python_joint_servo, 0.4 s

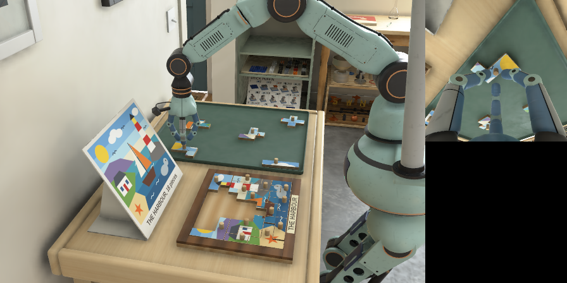R joints -14 45 76 -2 52 81, 577 148 54, 0 0 -100, 41 -91 0, 22, tips 0 -19 146, 17 10 146, -17 9 146. Torso joints 291. Base. Camera 8 1284 729, 33 -81 -48, -93 -38 -1
arm.servo_j([-0.244, 0.791, 1.324, -0.033, 0.908, 1.415])
arm.gripper.move(0.022)
arm.move_thumb(0.000, -0.019, 0.146)
arm.move_index(0.017, 0.010, 0.146)
arm.move_middle(-0.017, 0.009, 0.146)
torso.move(0.291)
base.move(0.000, 0.000, 0.000)

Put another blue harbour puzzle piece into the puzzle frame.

arm.servo_j([-0.244, 0.806, 1.325, -0.035, 0.891, 1.416])
arm.move_index(0.016, 0.009, 0.146)
